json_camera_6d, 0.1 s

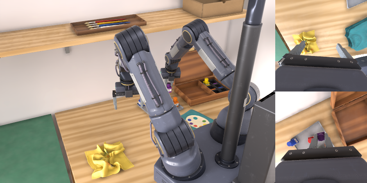R 186 -46 1701, -2 62 79, 100 -6 7, 23. L -41 64 1317, 1 82 58, 99 -8 9, 110. Base. Camera 962, -2 -86 -51
{"right": {"position": [0.186, -0.046, 1.701], "rotation": [-0.088, -0.785, 0.613, 0.996, -0.059, 0.067], "gripper": 0.023}, "left": {"position": [-0.041, 0.064, 1.317], "rotation": [-0.120, -0.570, 0.813, 0.993, -0.079, 0.091], "gripper": 0.110}, "base": [0.000, 0.000, 0.000]}

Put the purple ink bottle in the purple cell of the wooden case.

{"right": {"position": [0.230, -0.073, 1.714], "rotation": [-0.112, -0.783, 0.611, 0.993, -0.073, 0.089], "gripper": 0.019}, "left": {"position": [-0.041, 0.064, 1.316], "rotation": [-0.120, -0.570, 0.813, 0.993, -0.078, 0.091], "gripper": 0.110}, "base": [0.000, 0.000, 0.000]}
